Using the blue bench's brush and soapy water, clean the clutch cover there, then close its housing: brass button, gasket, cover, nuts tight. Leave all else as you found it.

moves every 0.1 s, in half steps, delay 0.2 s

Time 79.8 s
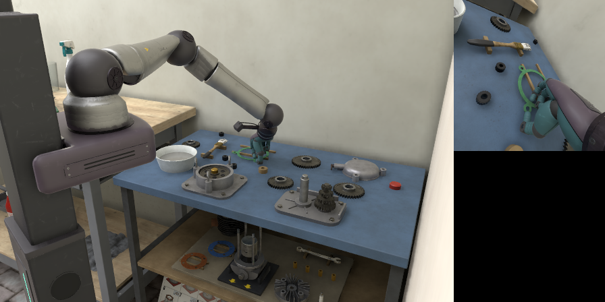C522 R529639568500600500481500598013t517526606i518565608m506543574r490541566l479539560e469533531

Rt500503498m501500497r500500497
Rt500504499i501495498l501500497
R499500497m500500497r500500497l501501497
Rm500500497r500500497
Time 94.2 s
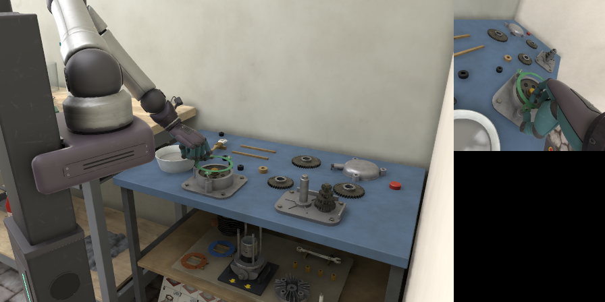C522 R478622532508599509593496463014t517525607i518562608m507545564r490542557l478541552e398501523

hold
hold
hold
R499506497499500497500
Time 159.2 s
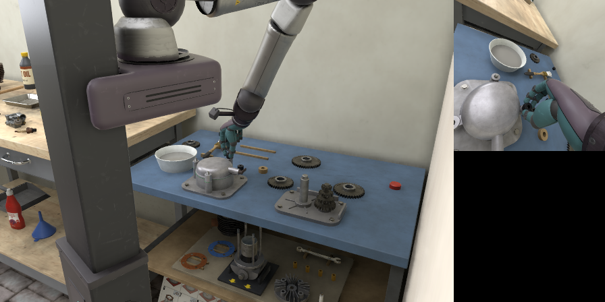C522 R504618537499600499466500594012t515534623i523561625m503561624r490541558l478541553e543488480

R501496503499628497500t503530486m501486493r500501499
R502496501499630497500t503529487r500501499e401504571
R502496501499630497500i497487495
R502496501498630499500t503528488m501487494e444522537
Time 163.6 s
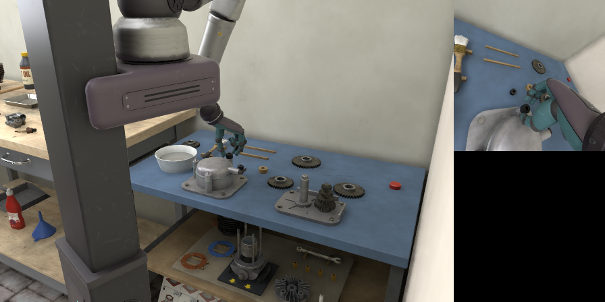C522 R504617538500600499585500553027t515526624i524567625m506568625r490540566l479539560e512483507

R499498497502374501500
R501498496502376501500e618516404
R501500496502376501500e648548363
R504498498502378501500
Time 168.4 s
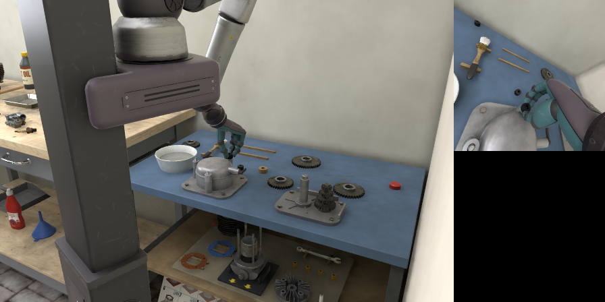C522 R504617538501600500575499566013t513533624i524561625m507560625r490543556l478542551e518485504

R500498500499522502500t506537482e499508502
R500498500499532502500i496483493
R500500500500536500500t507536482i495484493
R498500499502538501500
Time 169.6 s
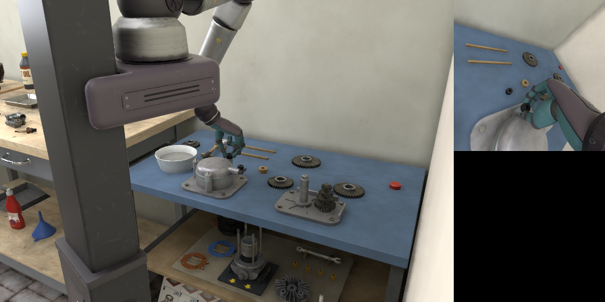C522 R504618538501600500598499522013t513532624i524560625m508560625r490543556l478542551e515490506

R501502503499524502500
R501502503499514502500t509534485i496487495m497484492
hold
R499502502502502501500
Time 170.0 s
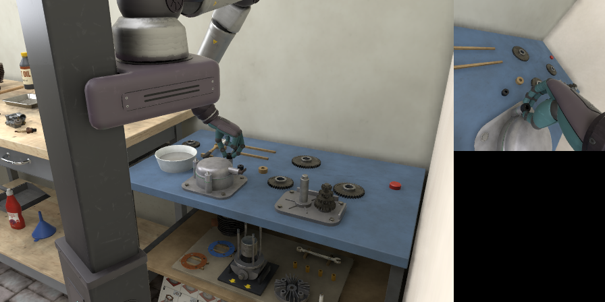C522 R504618538501600500600499502013t513532624i525560625m508560625r490543556l478542551e515492506

Rt509534483i498486494m500485492
hold
Rt509535483i498485494
R501500503501506503500t508536482i497484494m499484492
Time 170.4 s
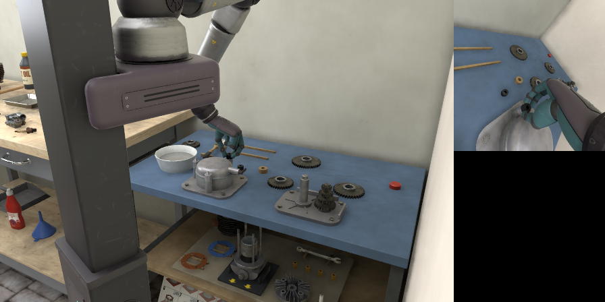C522 R504618538501600500600499499013t514532624i523560625m505559625r490543556l478542551e515493506

R501500503501518503500t508538481m499484491
R501502503502524501500
R501502503502522501500
R501502503502516501500t508537482
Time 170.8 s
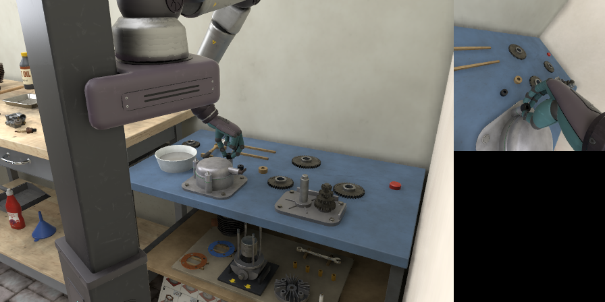C522 R504618538500600500600500495013t515532624i525560625m506559625r490543556l478542551e515493506

R502500504502516501500t508536483i496485494
R502500504502512501500
R501500503502508501500t510535483i496486494
hold
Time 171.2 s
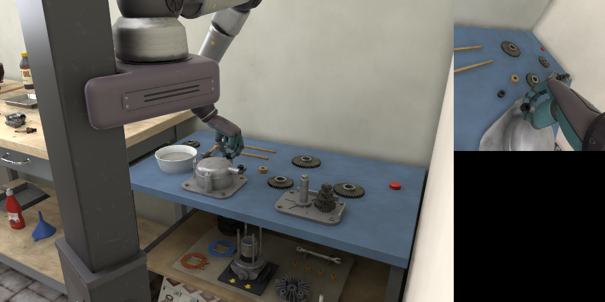C522 R504618538501600500599499484013t513532624i525560625m508560625r490543556l478542551e515495506

Rt510534484i496487495
hold
hold
Rt505519494i498493498m498491496
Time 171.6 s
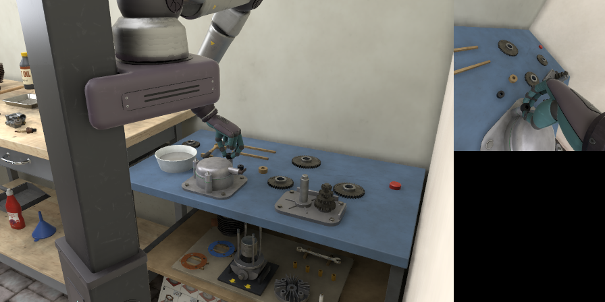C522 R504618538501600500598499480013t514532624i525560625m508560625r490543556l478542551e515495506

R500502500t499500500i501500500m500499500
Rt500498500i501502500m500502500
R498502499501496503500t501496500i501504500m501505500
R498500499499488502500t502495500i500507500m500508500r500499502l500499501
R498500499500478500500t502496500i499506500m499507500r500500504l500499504
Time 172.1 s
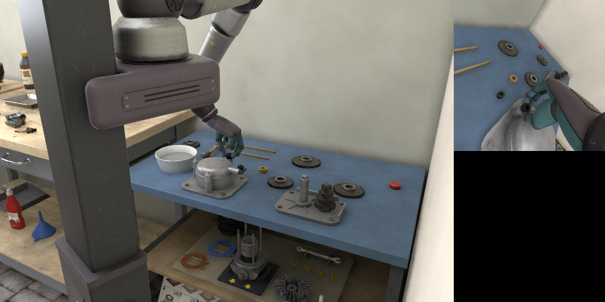C522 R504618538501600500598499480016t512530624i525561625m508560625r490543556l478542551e515495506

R498498499500470500500t501498500i499503500m499503500r500499503l500499503e504494498
R498500499500466500500t501500500m499500500r500498506l501499505
R498500499500476500500m499499500r500498505l500500503
R499500497500486500500t500501500r500500504l500500503
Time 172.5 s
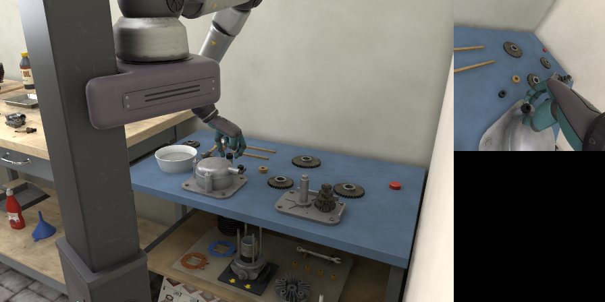C522 R504618538501600500600499490028t515525624i524567625m507568625r490542559l478541554e515494506

Rr500500502l500500502
Rr500500502
hold
Rl501500501
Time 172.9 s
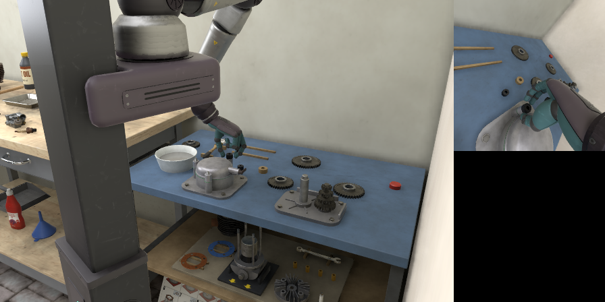C522 R504618538500600500600500501026t516526624i524567625m506567625r490541564l478540558e516493506

Rt499510500i499490500m500490500l501499501
R497500498502500501500t500509498i499497500m500496499
Rt502524492i498489497m499489496r500500497l500500498
Rt505535483i497486494m499486492
Rt505536481i497482492m499483491l501500497
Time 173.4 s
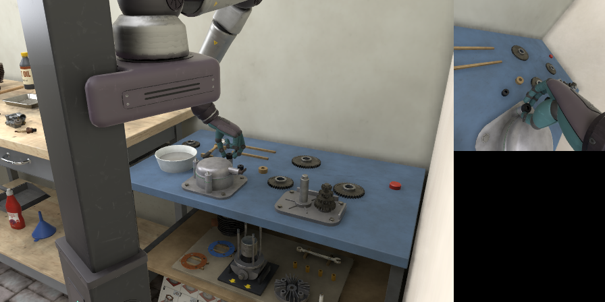C522 R504618538500600500600500501017t515530625i524562625m506562625r490540566l479539559e516493506

Rt505536481i497481492m499481491r500500497l501501498
R502496497500506500500l501501498
R502496497500518500500r500500497l500500498
R502496497500528500500i498481492r500500497l500500498
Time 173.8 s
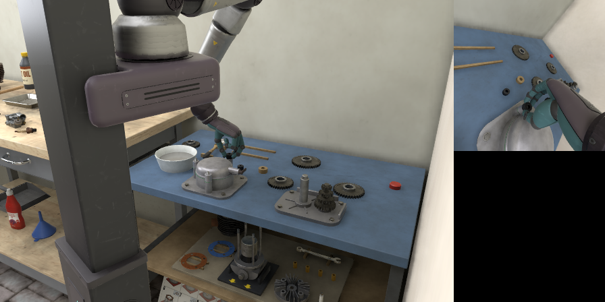C522 R504618538500600500600500502013t514534623i523562624m506562624r490540563l479540557e516493506

R502496497500536500500
R502496497500538500500r500501497l500501498
R504496498500538500500
R504496498500538500500
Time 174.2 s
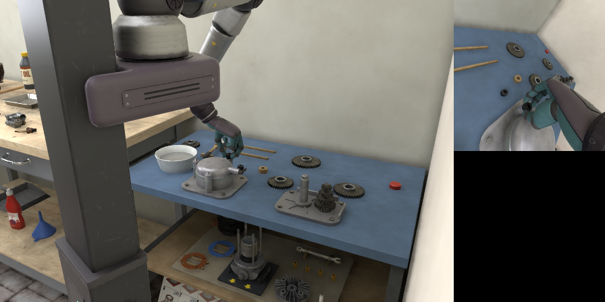C522 R504618538500600500599500489012t514535623i525561624m503560624r490540559l479540554e515495506

R504496498500538500500r499501499l500501498
R504496498500536500500
R504496498500530500500t510535482i495482492r500501499
R502496497500520500500
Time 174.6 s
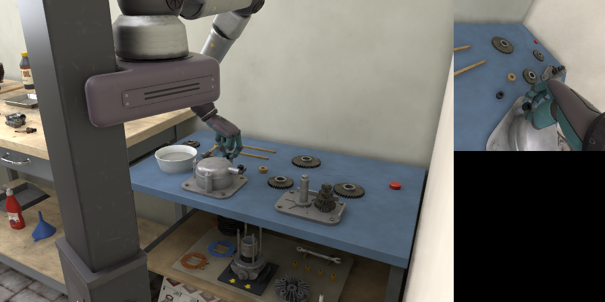C522 R504618539500600500595500467011t511535623i525560624m503560624r490541557l478541552e516498506

hold
hold
Rt512536481r499501499
hold
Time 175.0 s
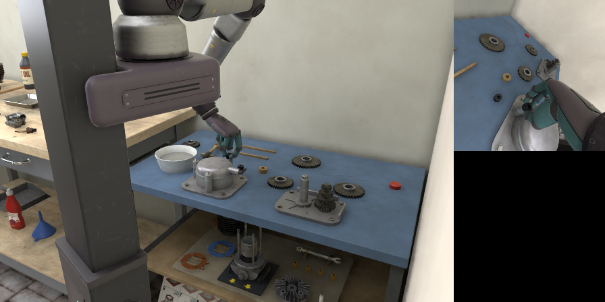C522 R504618539500600500589500455011t510535623i524560624m503560624r490542556l478542551e516499506

hold
R503496495500514500500
R503496495500524500500
R503496495500526500500
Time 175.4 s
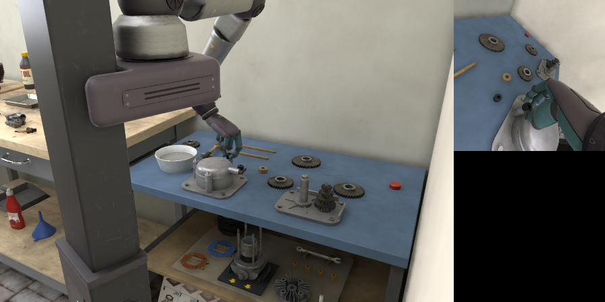C522 R504618539500600500589500455011t511535623i524560624m503560624r490543556l478542551e516500506

R503496495500520500500
R503496495500518500500
R503496495500518500500t513536481i496481492
hold
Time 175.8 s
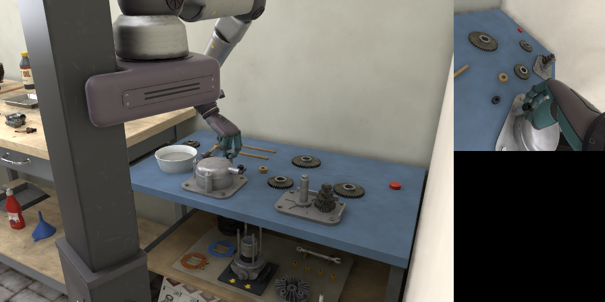C522 R504618539500600500584500446011t511535623i524560624m503560624r490543556l478542551e516501506

hold
hold
R502496494500514500500
R501496496500524500500
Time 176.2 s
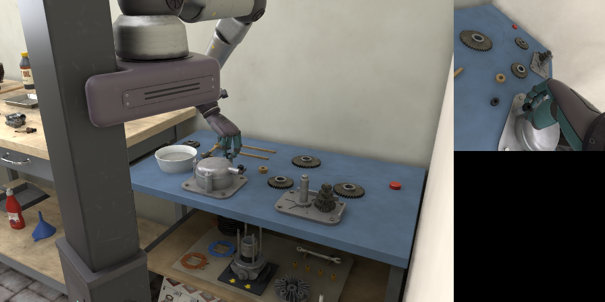C522 R504618539500600500579500439012t510534623i522561624m503560624r490543556l478542551e516502506

R501498496500526500500
R501498496500522500500
R501496496500518500500
R501496496500518500500
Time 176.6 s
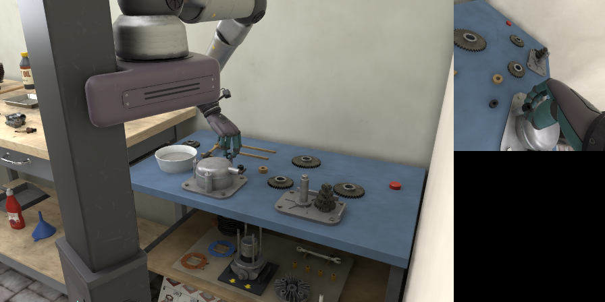C522 R504618539500600500574500433012t510534623i522561624m503560624r490543556l478542551e516503505

Rt515537481
hold
hold
R501496496500514500500
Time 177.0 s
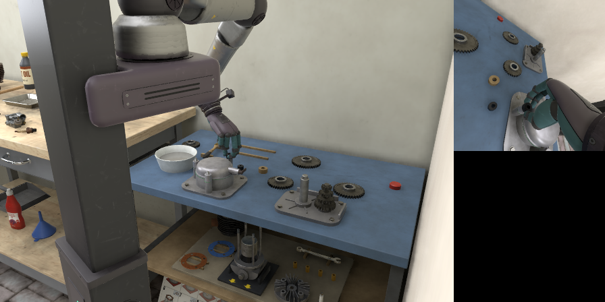C522 R504618539500600500567500425012t510534623i522561624m503560624r490543556l478542551e517504505

R501496496500524500500
R502496497500526500500
R502496497502522501500
R502496497502518501500
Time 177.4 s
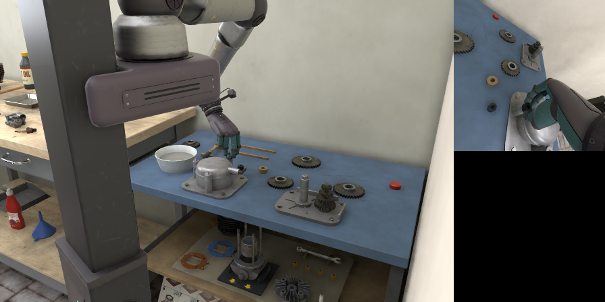C522 R504618539500600500564500423012t512534623i522562625m503559624r490543556l478542551e517505505

R502496497500516500500
R502496497500512500500
R501496496500508500500
hold
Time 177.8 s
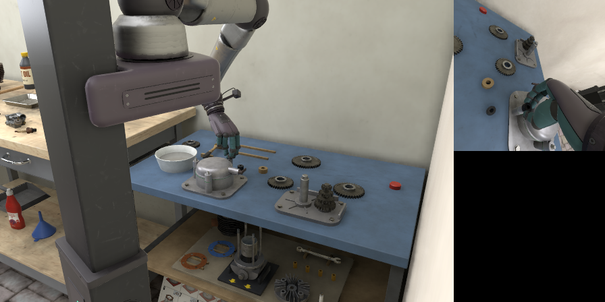C522 R504618539500600500553500415012t511534623i522561625m503559624r490543556l478542551e518506504

hold
Rt514537480i498479490
hold
R501496496500508500500
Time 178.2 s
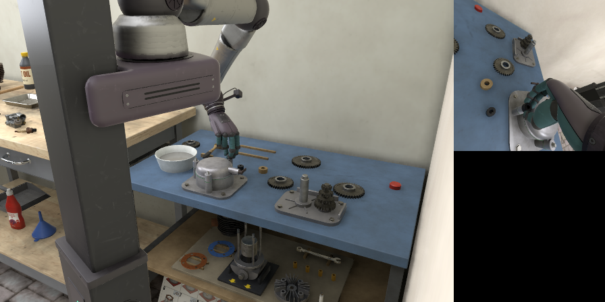C522 R504618539500600500550500414012t511534623i522561625m503559624r490543556l478542551e518506504

R502494497500518500500i500479491m502485492
R502494497500524500500
R502494497500524500500
R504494498500520500500
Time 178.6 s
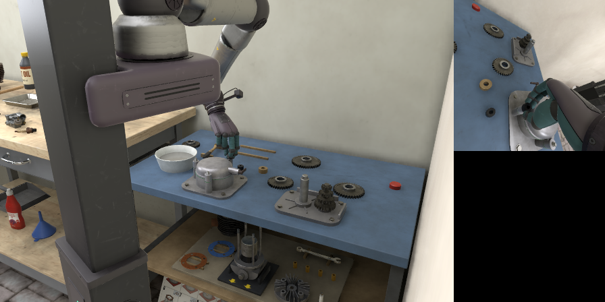C522 R504618539500600500547500412013t512533623i519562624m503559624r490543556l478542551e518507504

R504494498500518500500
R504494498500514500500
R504494498501510498500
hold
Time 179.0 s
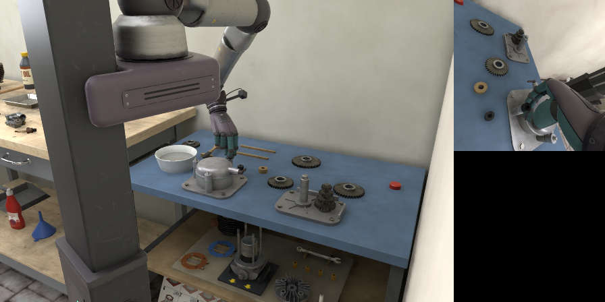C522 R504618538499600500537500407013t512533623i519562624m505559624r490543556l478542551e519508503

hold
hold
R504494498500514500500
R504494498500524500500
